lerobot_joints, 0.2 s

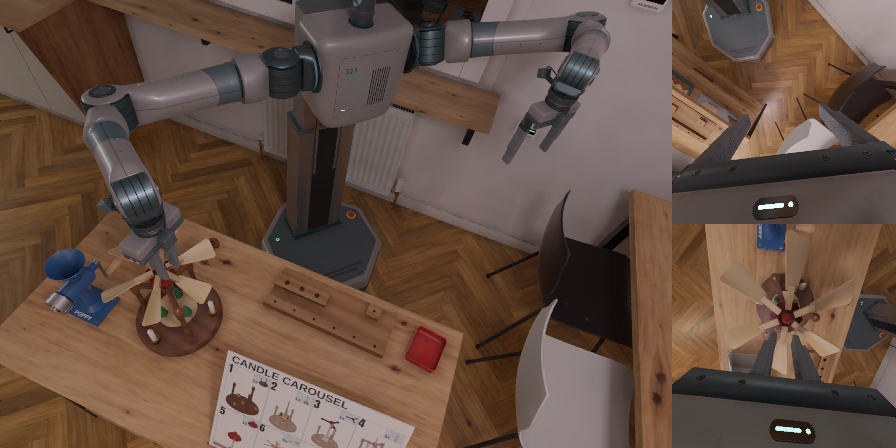R joints 91 91 -80 98 -88 101 148, 429 -658 306, 0 1 -100, -63 77 0, 28. L joints 116 58 -95 116 110 -99 59, 500 317 406, 0 0 -100, 0 100 0, 128. Torso joints 779. Base. Camera 1006 -607 1185, -50 33 -80, 44 89 10
{"right_j1.pos": 91.0, "right_j2.pos": 91.1, "right_j3.pos": -79.8, "right_j4.pos": 98.4, "right_j5.pos": -88.1, "right_j6.pos": 100.8, "right_j7.pos": 148.0, "right_grip.pos": 22, "left_j1.pos": 115.9, "left_j2.pos": 58.1, "left_j3.pos": -95.4, "left_j4.pos": 116.3, "left_j5.pos": 109.8, "left_j6.pos": -98.8, "left_j7.pos": 59.1, "left_grip.pos": 100, "t1.pos": 779.2, "forward.pos": 0.0, "left.pos": 0.0, "turn_left.pos": 0.0}

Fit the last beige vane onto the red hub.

{"right_j1.pos": 92.8, "right_j2.pos": 93.8, "right_j3.pos": -76.8, "right_j4.pos": 100.6, "right_j5.pos": -86.9, "right_j6.pos": 105.6, "right_j7.pos": 147.9, "right_grip.pos": 22, "left_j1.pos": 116.0, "left_j2.pos": 58.1, "left_j3.pos": -95.3, "left_j4.pos": 116.3, "left_j5.pos": 109.8, "left_j6.pos": -98.8, "left_j7.pos": 59.1, "left_grip.pos": 100, "t1.pos": 779.1, "forward.pos": 0.0, "left.pos": 0.1, "turn_left.pos": 0.0}
